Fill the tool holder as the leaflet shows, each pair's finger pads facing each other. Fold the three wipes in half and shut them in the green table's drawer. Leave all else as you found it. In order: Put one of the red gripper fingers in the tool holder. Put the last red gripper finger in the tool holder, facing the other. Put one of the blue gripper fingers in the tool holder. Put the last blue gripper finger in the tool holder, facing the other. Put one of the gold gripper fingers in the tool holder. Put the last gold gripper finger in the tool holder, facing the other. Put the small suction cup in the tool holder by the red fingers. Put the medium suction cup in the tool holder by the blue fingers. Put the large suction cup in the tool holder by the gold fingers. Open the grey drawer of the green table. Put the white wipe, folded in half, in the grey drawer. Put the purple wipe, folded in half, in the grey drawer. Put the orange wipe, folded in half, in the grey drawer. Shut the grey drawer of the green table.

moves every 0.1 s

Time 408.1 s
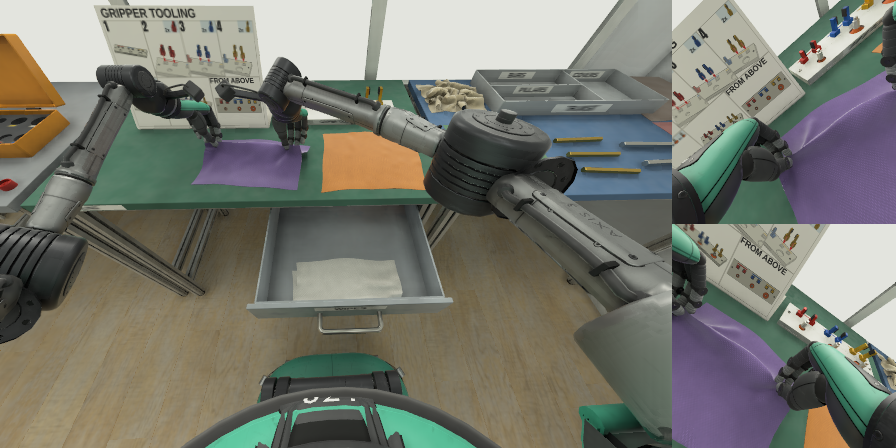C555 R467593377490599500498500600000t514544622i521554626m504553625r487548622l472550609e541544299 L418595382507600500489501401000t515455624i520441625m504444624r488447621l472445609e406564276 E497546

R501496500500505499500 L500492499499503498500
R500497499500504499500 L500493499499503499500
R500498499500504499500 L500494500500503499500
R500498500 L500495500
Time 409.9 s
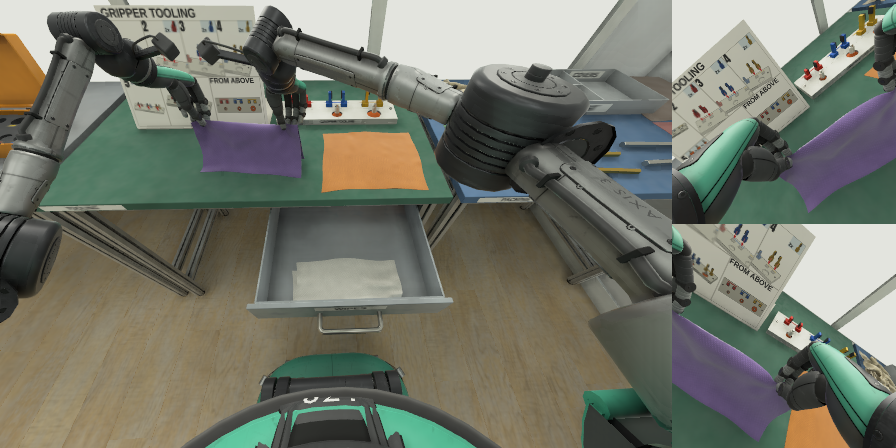C555 R468577376491600501501500600000t514544623i521554626m504553625r487548622l472550609e541534300 L419577379509600499489500401000t515455624i520441625m504444624r488447621l472445609e403558277 E497546

R503479496500498500500 L503479493
R506481494500498500500 L505481491501498500500
R509482492501498500500 L508482489501498500500
R510483490502498500500 L510484487501499500500
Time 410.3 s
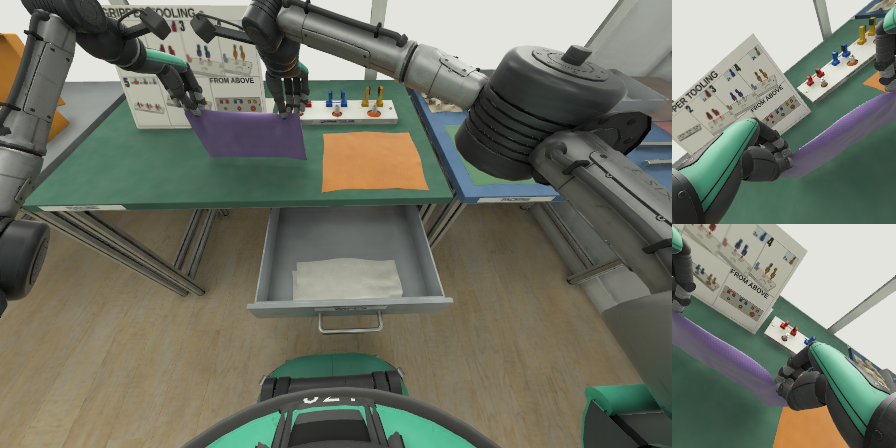C555 R471569373491600502498498600000t514544623i521554626m504553625r487548622l472550609e546531301 L421569375509600501492501400000t515455624i520441625m504444624r488447621l472445609e401558276 E497546

R511484489 L510484486502499499500
R511485488501498500500 L510485486502498499500
R514491488501498500500 L513490487
R517497488501499500500 L517496487501499500500
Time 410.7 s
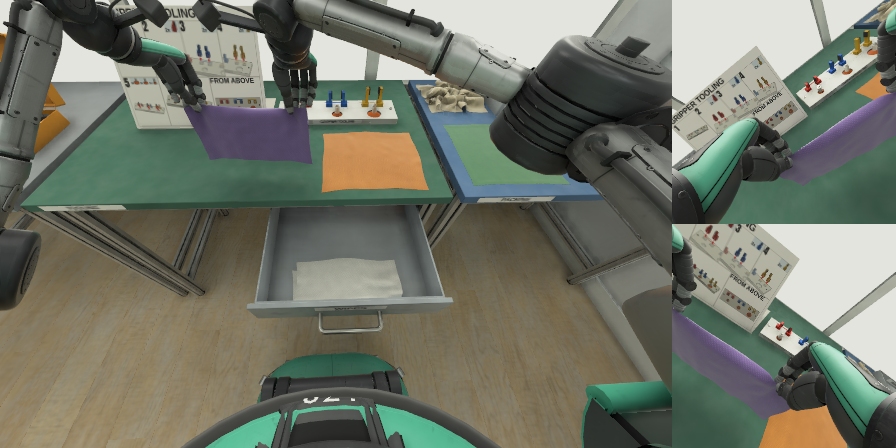C555 R476564368491600504496496600000t514544623i521554626m504553625r487548622l472550609e556529301 L427564369509599504494504400000t515455624i520441625m504444624r488447621l472445609e399559274 E497546

R519501488501500500500 L519500487
R519500488501500500500 L519500488501500500500
R519500488501499500500 L519500488501500500500
R519500488501499500500 L519500487501500500500
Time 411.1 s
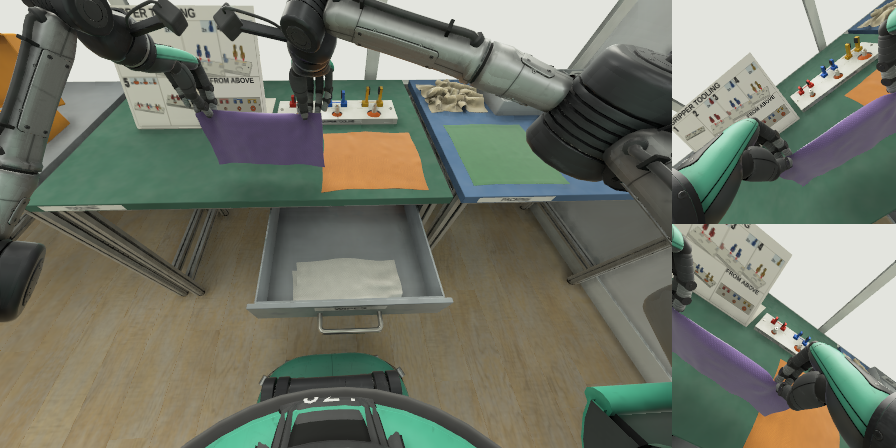C555 R484564363491599506495493600000t514544623i521554626m504553625r487548622l472550609e566531301 L435564364509599506495506400000t515455624i520441625m504444624r488447621l472445609e399562271 E497546

R519500488 L519500487501500500500
R519500488501500500500 L519500487501500500500
R519500488501499500500 L519500487501499500500
R518500488501499500500 L519499487502499500500
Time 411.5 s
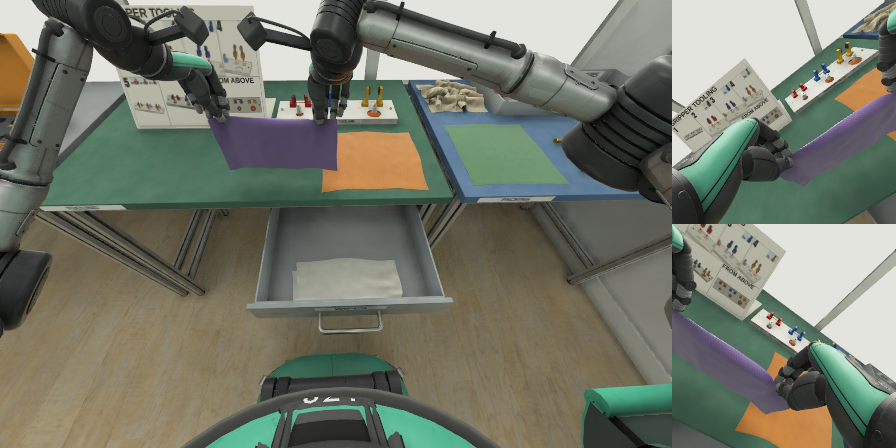C555 R493564358491599508494491599000t514544623i521554626m504553625r487548622l472550609e577532298 L443564359509599508496509400000t515455624i520441625m504444624r488447621l472445609e399564270 E497546

R518500488 L519500487
R519500488501499500500 L519500487501500500500
R519500488 L518499487501500500500
R519500488501500499500 L519500487501500500500
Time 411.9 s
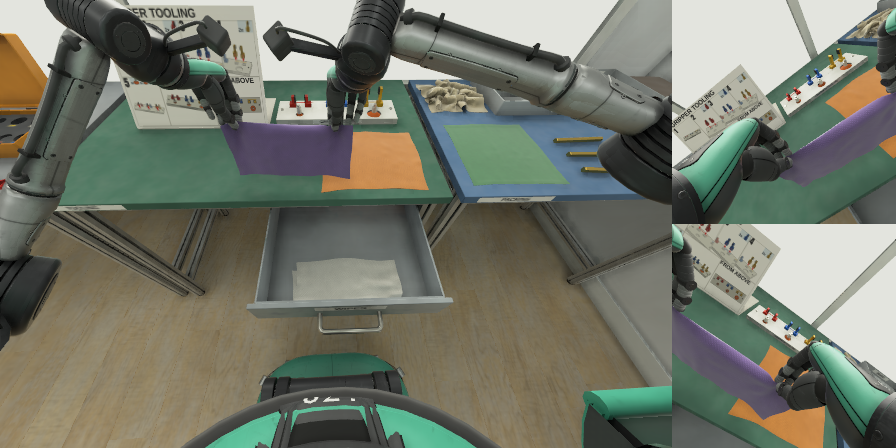C555 R501564353491599510494489599000t514544623i521554626m504553625r487548622l472550609e586533295 L451564353509599510496511401000t515455624i520441625m504444624r488447621l472445609e400566269 E497546

R519500488501500499500 L519500487501499500500
R519500488501499500500e520498489 L519500487501499500500
R518499487501499500500 L519500488501500500500
R518499487502499500500 L519500488501500500500
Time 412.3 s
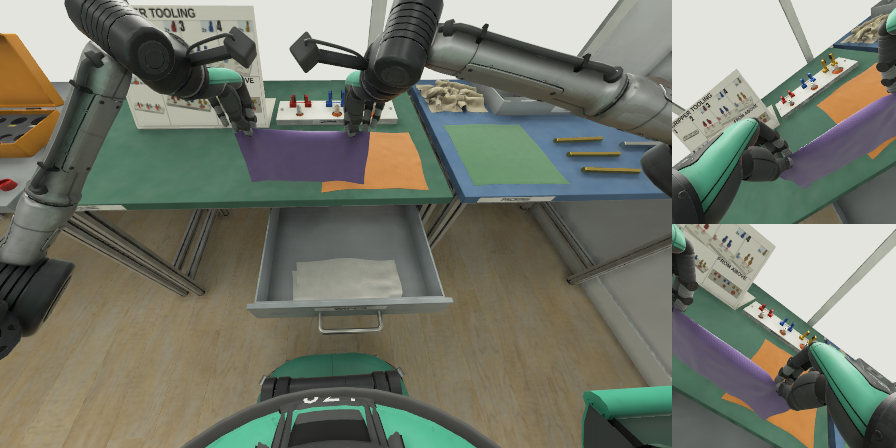C555 R509564348491599512493487599000t514544623i521554626m504553625r487548622l472550609e594533290 L459564348509599512497513401000t515455624i520441625m504444624r488447621l472445609e402568270 E497546

R519500488 L518500487502500500500
R519500488501500500500 L519500487
R519500488501500500500 L519500487501499500500e505501503
R519500488501499500500 L519499487501499500500e505500504
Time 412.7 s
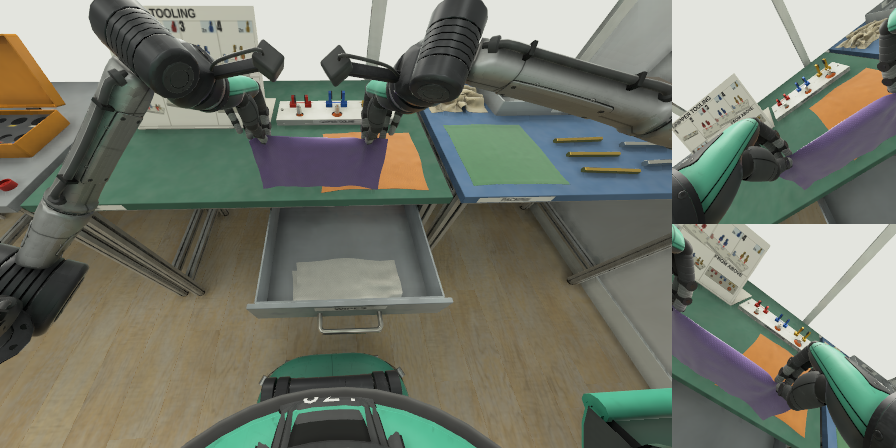C555 R516565344491599515493485599000t514544623i521554626m504553625r487548622l472550609e603534284 L466565343509599514498515401000t515455624i520441625m504444624r488447621l472445609e404569271 E497546

R518500488501499500500 L519499487502500500500
R518501488 L518500487
R516503488501500500500 L517503487501499500500
R514507488502499500500 L516505488502499500500
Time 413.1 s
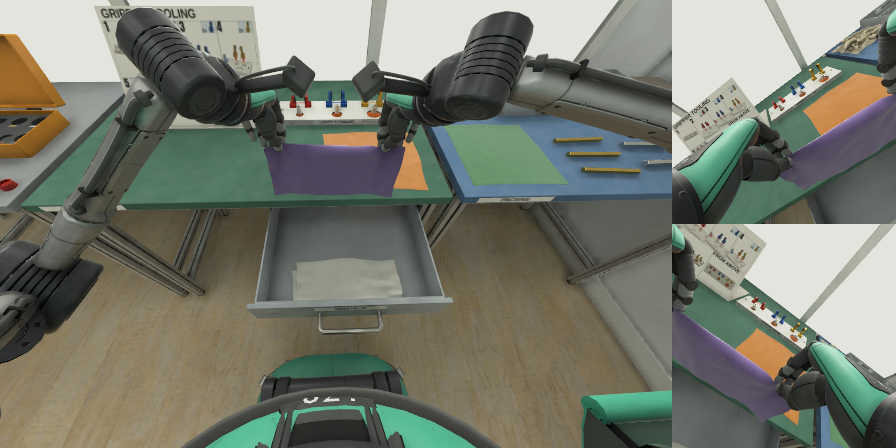C555 R524566338490598517492482598000t514544623i521554626m504553625r487548622l472550609e610534276 L475566337508598517499517402000t515455624i520441625m504444624r488447621l472445609e407571272 E497546

R512512489502499500500 L513511488502500500500
R509516489502500500500 L510516489502501500500
R508517489502500500500 L508518489502500500500
R508518489502500500500 L507518489502500500500
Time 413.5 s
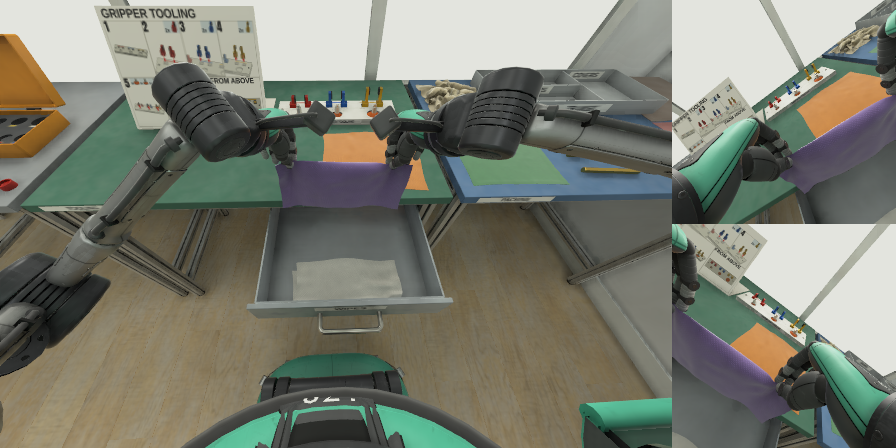C555 R528573334490598520491479597000t514544623i521554626m504553625r487548622l472550609e615537270 L479572332508598521498521402000t515455624i520441625m504444624r488447621l472445609e408574269 E497546

R508518489502500500500 L508517489502500500500
R508518489502500500500 L508518489502500500500
R506518491502500500500 L507519491502500500500
R505519493502500500500 L505520493502500500500
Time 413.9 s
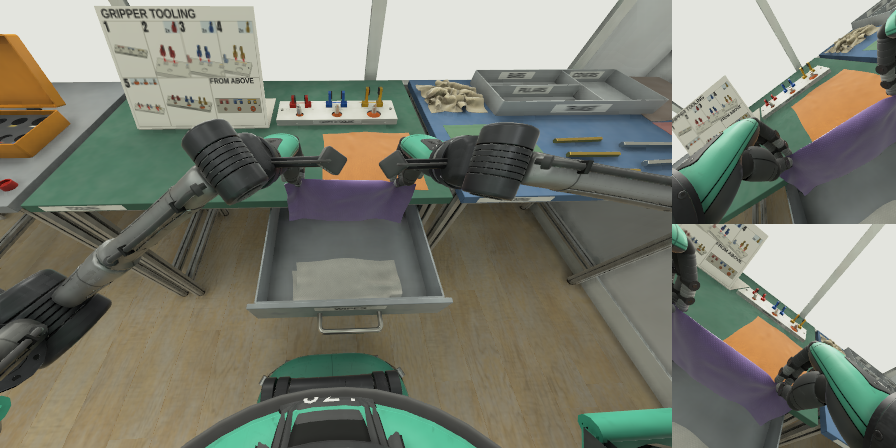C555 R531580330490597523491477597000t514544623i521554626m504553625r487548622l472550609e619539264 L482579329508597523498523403000t515455624i520441625m504444624r488447621l472445609e407578265 E497546

R502521496502500500500 L503521496502500500500
R501522498502500500500e500504498 L501522498502500500500
R500522499502500500500 L500522499502500500500
R500521500502500500500 L500522499502500500500
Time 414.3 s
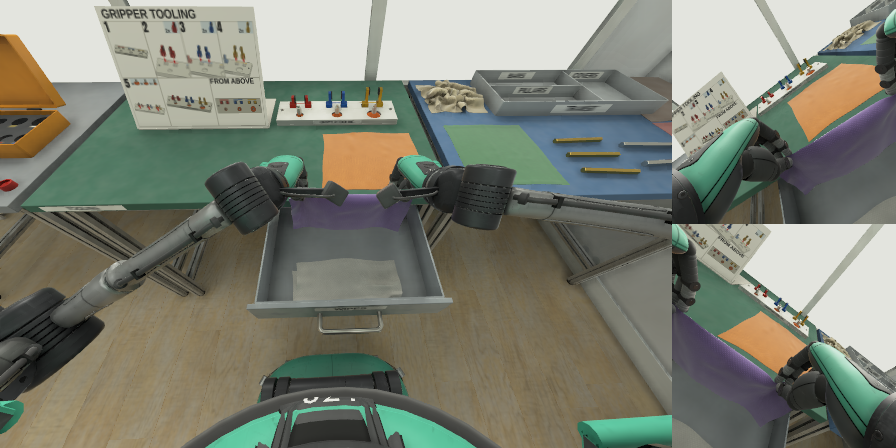C555 R532589329490596526491474596000t514544623i521554626m504553625r487548622l472550609e619541263 L483589328508596526498526404000t515455624i520441625m504444624r488447621l472445609e405581260 E497546

R500522499502500500500 L500522500502500500500e494503490
R500522499502500500500 L500523500502500500500e494502491
R500522499502500500500 L499523499502500500500
R500521499502500500500 L499521499502500500500
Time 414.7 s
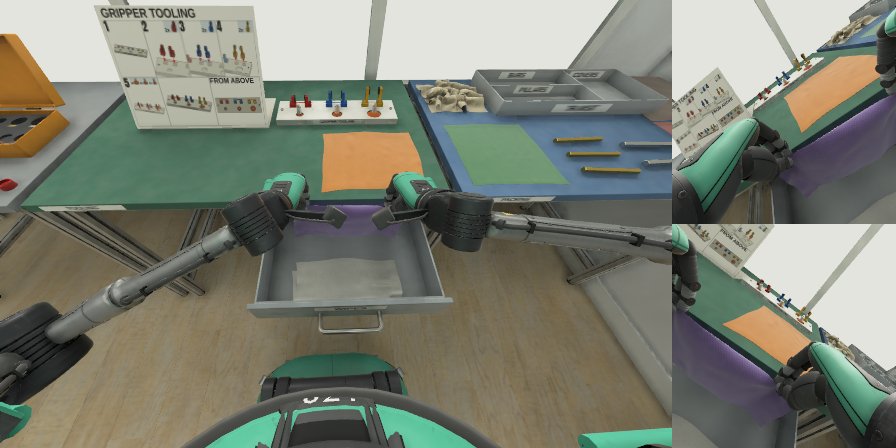C555 R532599329490595529491471595000t514544623i521554626m504553625r487548622l472550609e619545263 L483599328508595529498529404000t515455624i520441626m504444624r488447621l472445609e403582255 E497546

R500517499 L500517499502500500500
R500513499501500500500 L500512500
L500507500
R500502500
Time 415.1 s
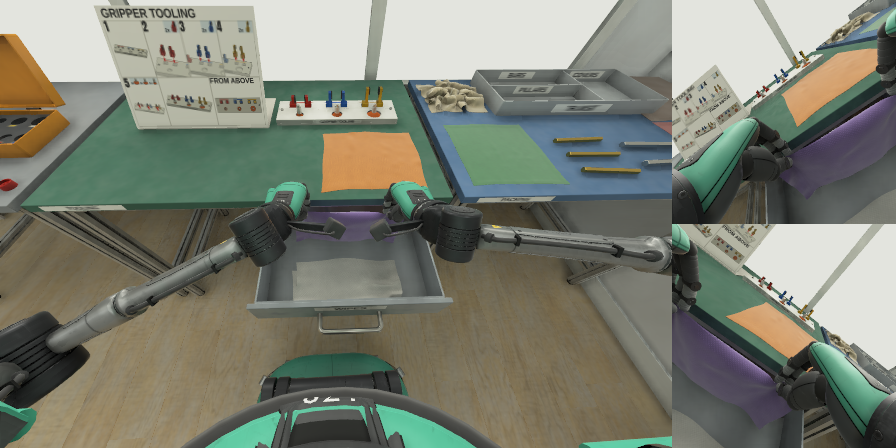C555 R532604329490595530491469595000t514544623i521554626m504553625r487548622l472550609e618548263 L483604328508595530498531405000t515455624i520441626m504444624r488447621l472445609e402584252 E497546

hold
hold
hold
hold
hold
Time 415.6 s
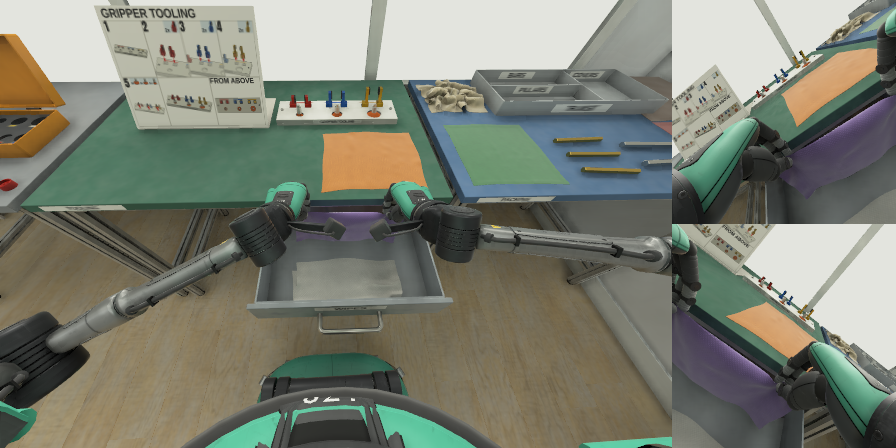C555 R532604329490595530491469595000t514544623i521554626m504553625r487548622l472550609e618548263 L483604328508595530498531405000t515455624i520441626m504444624r488447621l472445609e402584252 E497546

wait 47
R500501500 L500501500
R500503500 L500503500
R500506500 L500506500
R500508500 L500508500
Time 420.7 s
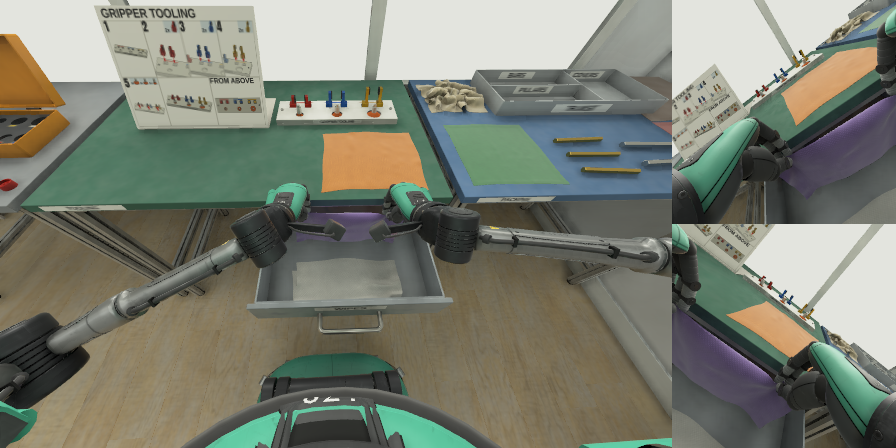C555 R532606329490595530491469595000t514544623i521554626m504553625r487548622l472550609e618548263 L483605328508595530498531405000t515455624i520441626m504444624r488447621l472445609e402584252 E497546

R500509499 L500509499
R500509499 L500509499
R500508498 L500508498
R500508496 L500507497
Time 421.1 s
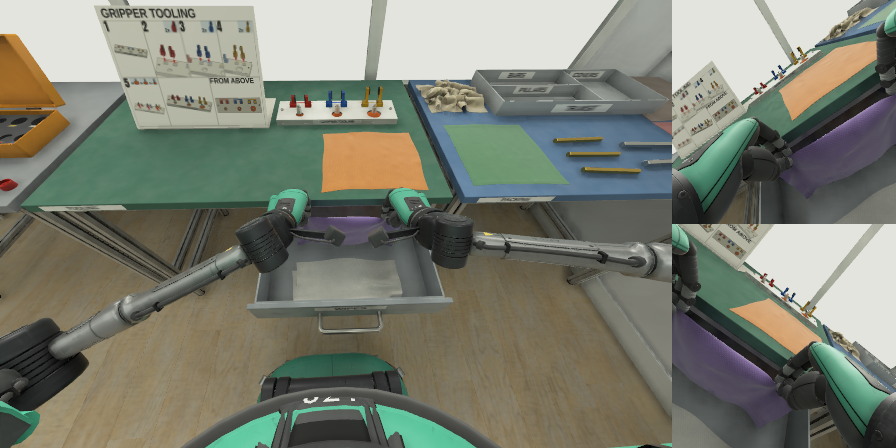C555 R532609329490595530491469595000t514544623i521554626m504553625r487548622l472550609e617550263 L483609328508595530498531405000t515455624i520441626m504444624r488447621l472445609e402585251 E497546

R500507494 L500507495
R501506493 L500506493
R501505493 L500505492
R500505492 L500505492
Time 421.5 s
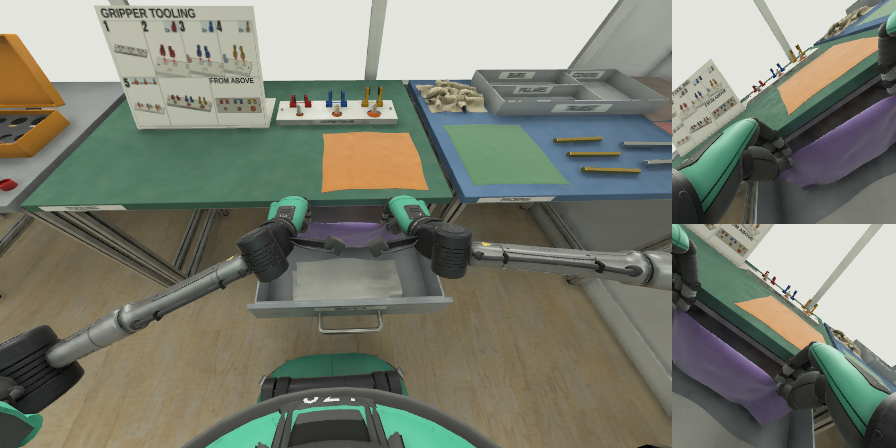C555 R532612326490595530491469595000t514544623i521554626m504553625r487548622l472550609e618551262 L483612325508595530498531405000t515455624i520441626m504444624r488447621l472445609e402586248 E497546

R500504492e500499500 L501505492
R500504493 L501504493
R500503494 L500503494
R500503495 L500503495
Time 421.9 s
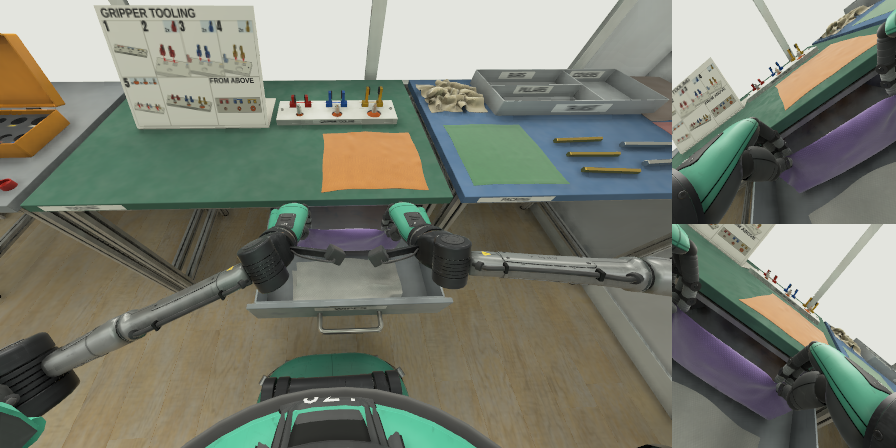C555 R532614323490595530491469595000t514544623i521554626m504553625r487548622l472550609e618551261 L483614322508595530498531405000t515455624i520441626m504444624r488447621l472445609e401586246 E497546

hold
hold
hold
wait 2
R500501500501500500500 L500501500501500500500
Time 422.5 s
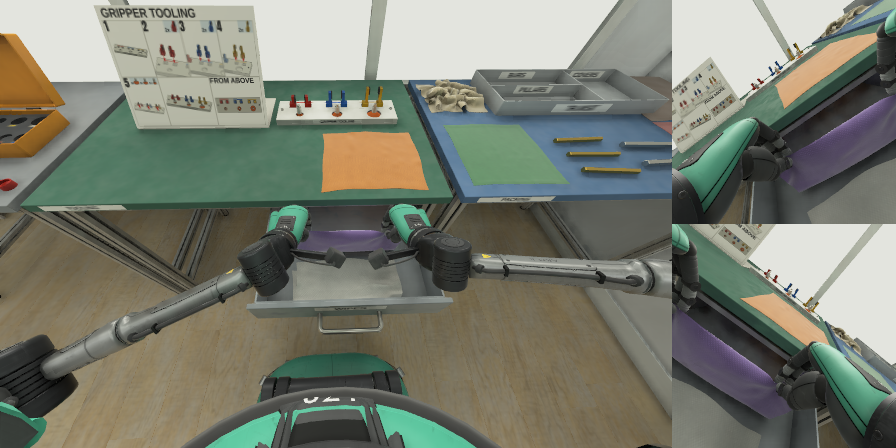C555 R532614323490595530491469595000t514544623i521554626m504553625r487548622l472550609e618551261 L483614321508595530498531405000t515455624i520441626m504444624r488447621l472445609e401586246 E497546

R500503501 L500503501502500500500e498498501
R500505501502500500500 L500505502502500500500
R500506502503500500500 L499506503503500501500
R500504505504500500500 L499504504503500500500
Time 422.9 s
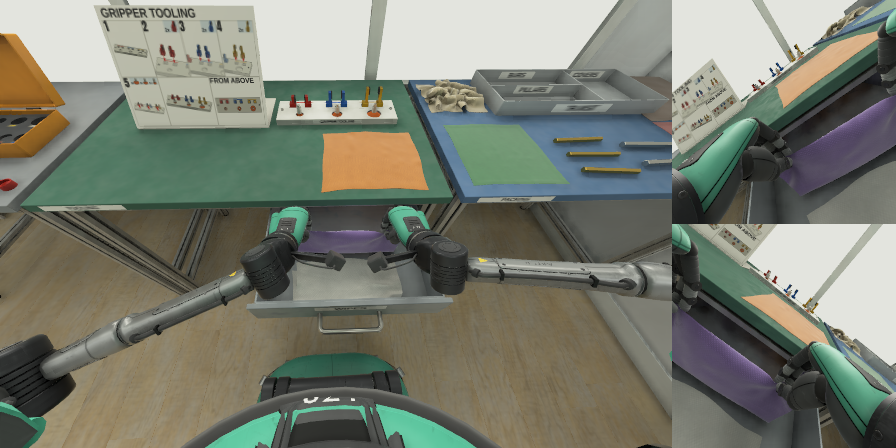C555 R532616323490594533492467594000t514544623i521554626m504553625r487548622l472550609e617553261 L483616322508594534498534406000t515455624i520441626m504444624r488447621l472445609e401586246 E497546

R500502507504500500500 L500502506503500500500
R500501507503500500500 L500501508503500500500
R500501507503500501500 L500501508504500500500
R499501507503500501500 L500500507504500500500
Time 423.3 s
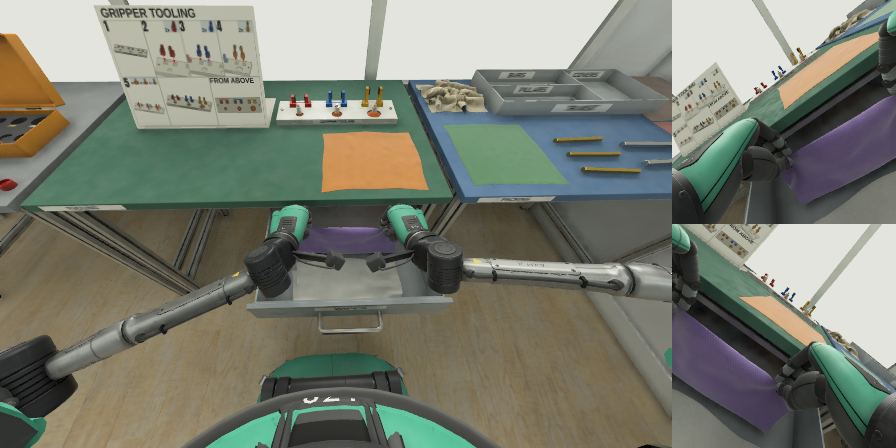C555 R532617327490592537492462592000t514544623i521554626m504553625r487548622l472550609e617554262 L483617325508592538498538408000t515455624i520441626m504444624r488447621l472445609e401586246 E497546

R499501507503500500500 L500501506503500500500
R500501507504500500500 L500501507503500500500
R500501507504500500500 L500501507503500500500
R500503505 L500503505503500500500
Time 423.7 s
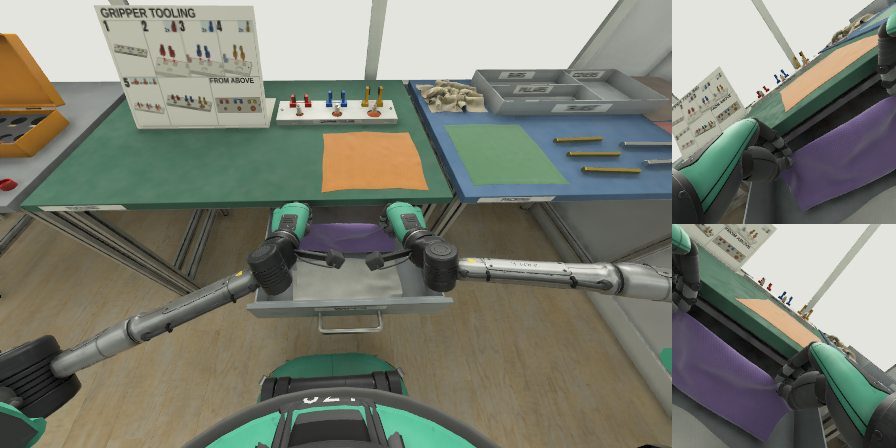C555 R532618330490590542492457590000t514543623i521554626m504553625r487548622l472550609e616555263 L483617329508590542498542409000t515454624i520441626m504444624r488447621l472445609e402587246 E497546

R500504503501500500500 L500505503
R500504501 L500505501
R500504500 L500503500
L500502500
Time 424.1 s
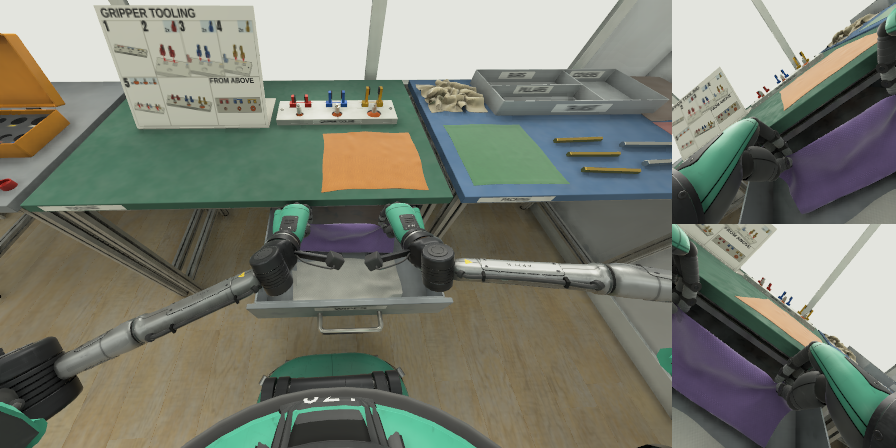C555 R532620331490590543492456590000t514543623i521554626m504553625r487548622l472550609e615556263 L483619329508590544498544410000t515454624i520441626m504444624r488447621l472445609e402587245 E497546

hold
hold
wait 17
R500501498 L500500498
R500502496499500500500 L500502496499500500500
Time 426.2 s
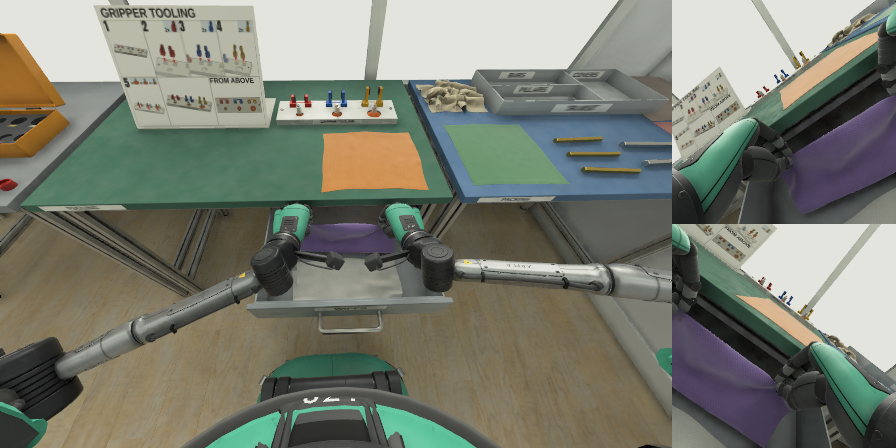C555 R532620331490590543492456590000t514543623i521554626m504553625r487548622l472550609e615556263 L483620329508590544498544410000t515454624i520441626m504444624r488447621l472445609e402587245 E497546

R500503494497500500500 L500503494497500500500
R500504493497500500500 L500504492496500500500
R500504492497500500500 L500505492496500500500
R500504491496500500500 L500505492497500500500
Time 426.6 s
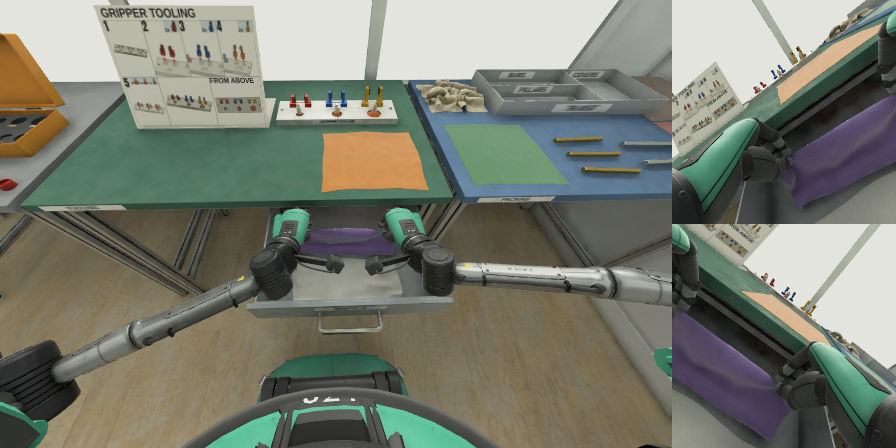C555 R532622328490592539492460591000t514544623i521554626m504553625r487548622l472550609e615556262 L483622326508592539498539408000t515454624i520441626m504444624r488447621l472445609e402587244 E497546

R500505492496500500500 L500505492496500500500
R500506493496500500500 L501506492496500500500
R501506493496500500500 L501506493496500500500
R501506493496500499500 L500506493496500500500
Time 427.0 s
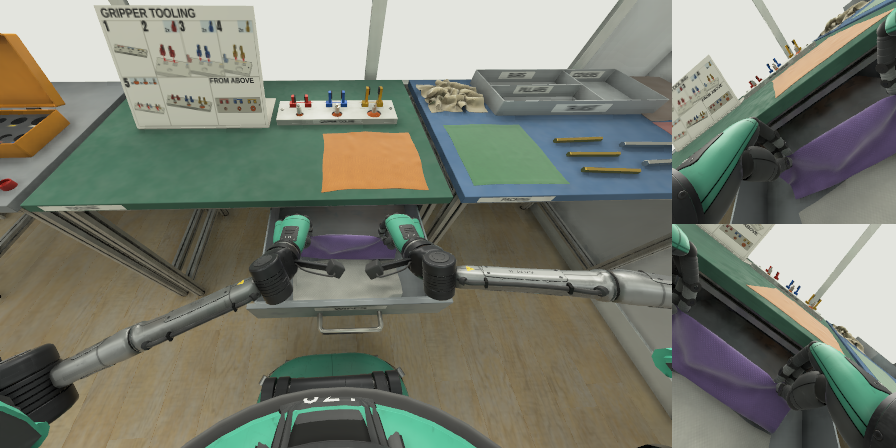C555 R532624325490593534492465593000t514544623i521554626m504553625r487548622l472550609e616557262 L483624323508593535498535406000t515455624i520441626m504444624r488447621l472445609e402588243 E497546

R500506493496500499500e500497503 L500505493496500500500
R500506492496500500500 L500506492496500500500
R500506493496500500500 L500507493496500500500
R500507493496500500500 L500507493497500500500e498498501
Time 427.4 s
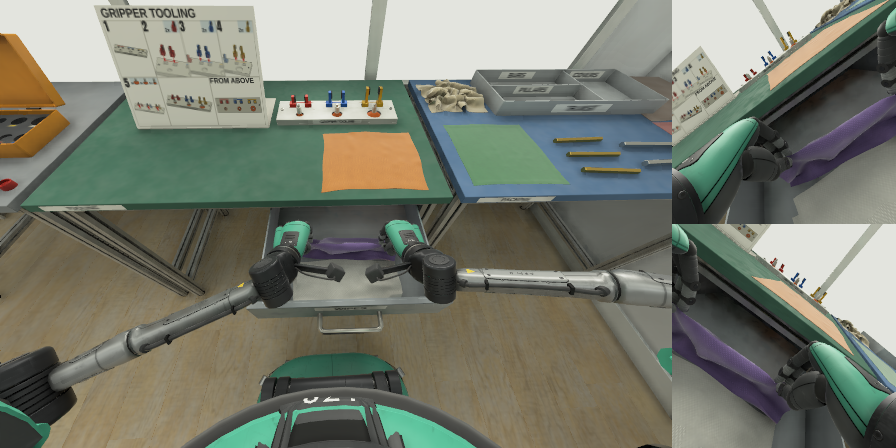C555 R532627321490596528492471595000t514544623i521554626m504553625r487548622l472550609e616556262 L483627319508596528498529404000t515455624i520441626m504444624r488447621l472445609e402588243 E497546

R500507494497500500500 L500507494497500500500
R500507494497500500500 L500507494497500500500
R500508493497500500500 L500508494497500500500
R501508493497500500500 L500507494497500500500
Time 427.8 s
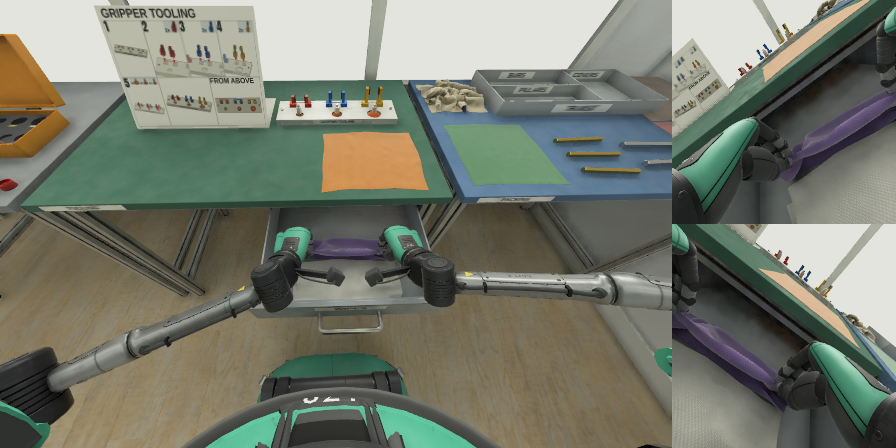C555 R532630318490597524492475597000t514544623i521554626m504553625r487548622l472550609e615557262 L483630317508597525498525403000t515455624i520441626m504444624r488447621l472445609e401588242 E497546

R501507494497500500500 L500507494497500500500
R500507494497500500500 L500507493497500500500
R500507494 L501508494497500500500
R500508494498500500500 L500508494
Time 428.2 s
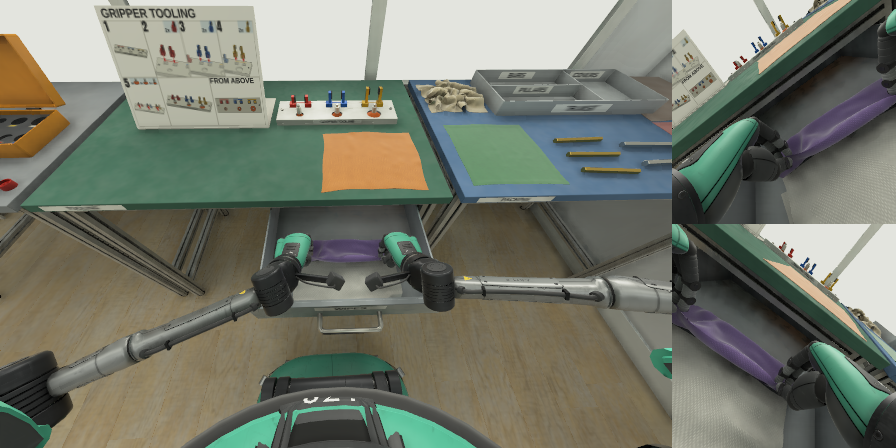C555 R532634315490598520492480598000t514544623i521554626m504553625r487548622l472550609e615558261 L483633314508598521498521402000t515455624i520441626m504444624r488447621l472445609e402588241 E497546

R500508495 L500508494498500499500
R500507495498500500500 L500508495
R500506496 L500506496498500500500
R500505497 L500505497
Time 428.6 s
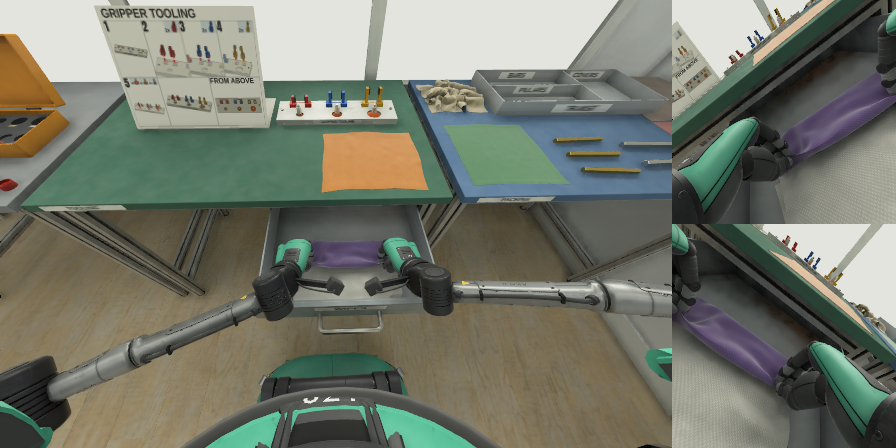C555 R532637313490598517492482598000t514544623i521554626m504553625r487548622l472550609e615559261 L483637312509598518499518402000t515455624i521441626m504444624r488447621l472445609e402589240 E497546

hold
hold
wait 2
R501500499 L501499499
R501500497 L501500497
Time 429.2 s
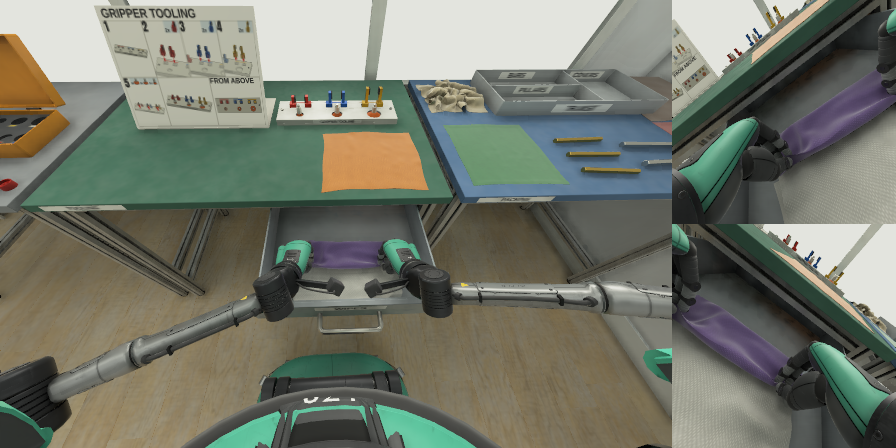C555 R532638313490598517492482598000t514544623i521554626m504553625r487548622l472550609e615559261 L483638311508598517499517402000t515455624i521441626m504444624r488447621l472445609e402589240 E497546

R500500496 L500500496501500500500
R500500496501500500500 L499500496
R500500495 L500500496501500500500
R500500495501500500500 L500501495501500500500
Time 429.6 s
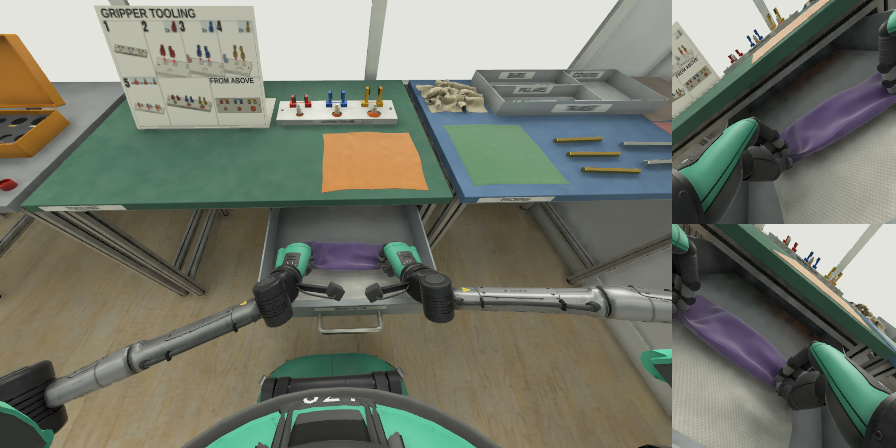C555 R533638311490598518492481598000t514544623i521554626m504553625r487548622l472550609e615559260 L483638310508598518499519402000t515455624i521441626m504444624r488447621l472445609e401589239 E497546

R500500495 L500501495502500500500
R500501495501500500500 L500500495
R500501496501500500500 L501500496
R500500497 L501500497
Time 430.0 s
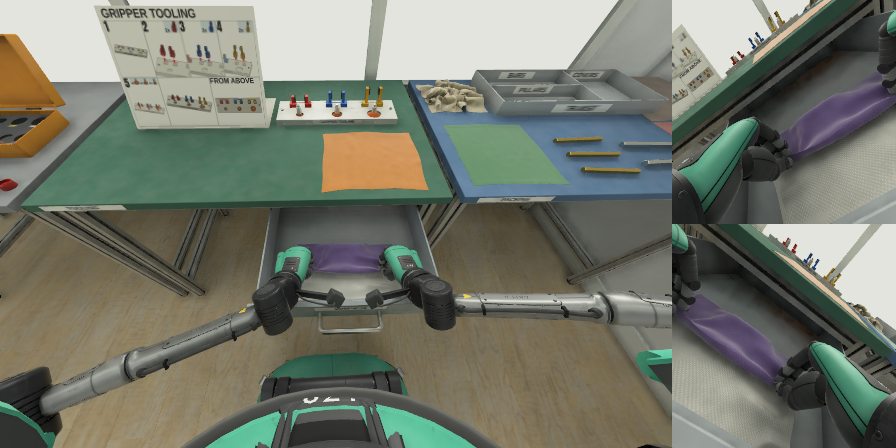C555 R533639309490598519492480598000t514544623i521554626m504553625r487548622l472550609e615560259 L483638308508598520499520402000t515455624i521441626m504444624r488447621l472445609e401589237 E497546

hold
hold
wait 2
R500500499 L500500499
R500500498 L500500498
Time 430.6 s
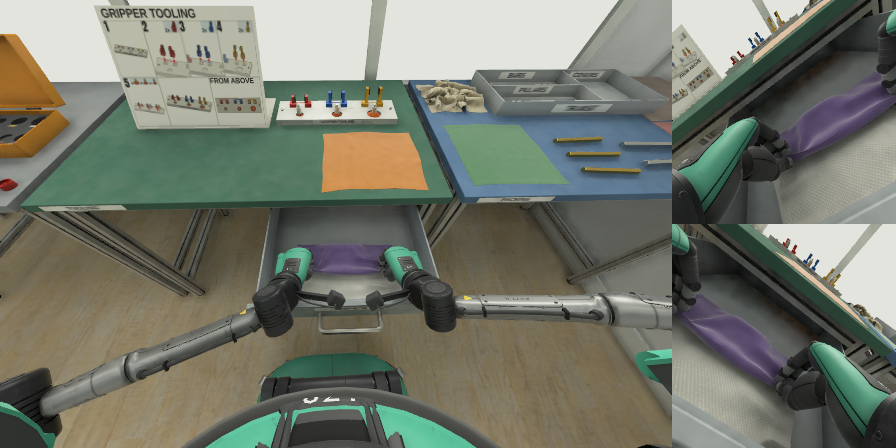C555 R533639308490598519492480598000t514544623i521554626m504553625r487548622l472550609e615560259 L483638307508598520499520402000t515455624i521441626m504444624r488447621l472445609e401589237 E497546

R500500496 L500500496499500500500
R500499495499500500500 L500499495
R500499495498500500500 L500499495498500500500
R500499495 L500500495
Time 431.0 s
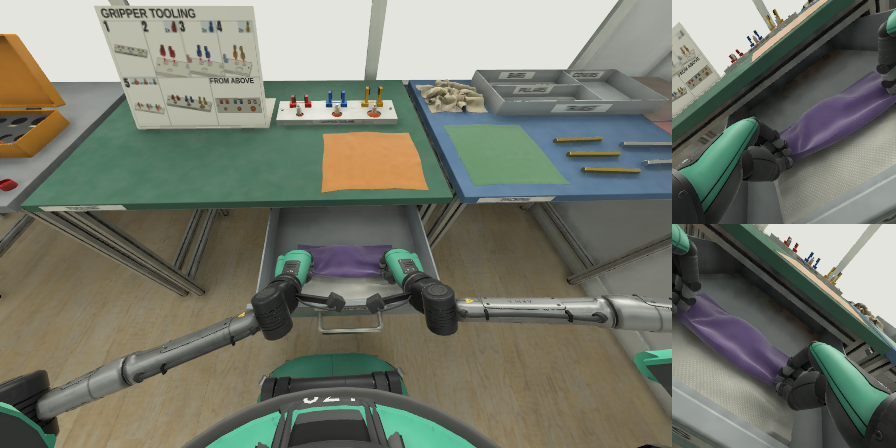C555 R533638307490598518492482598000t514544623i521554626m504553625r487548622l472550609e616560259 L484638305509598518499518402000t515455624i521441626m504444624r488447621l472445609e401589236 E497546

R500500496499500500500 L500500496499500500500
R500500497 L500500497
R500500498499500500500 L500499498
hold
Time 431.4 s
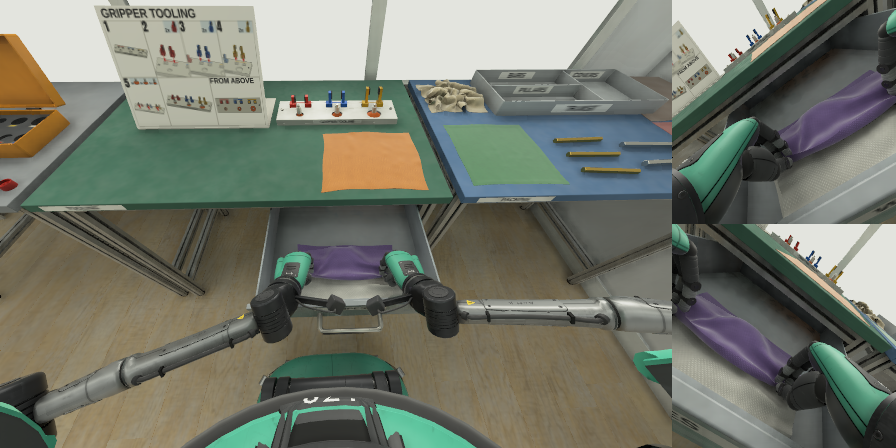C555 R533639305490598516492483598000t514544623i521554626m504553625r487548622l472550609e616560258 L484638304509598518499518402000t515455624i521441626m504444624r488447621l472445609e400589236 E497546

L500500500
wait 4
R500500501
R500500502 L500500501
R500500503501500500500 L500500503
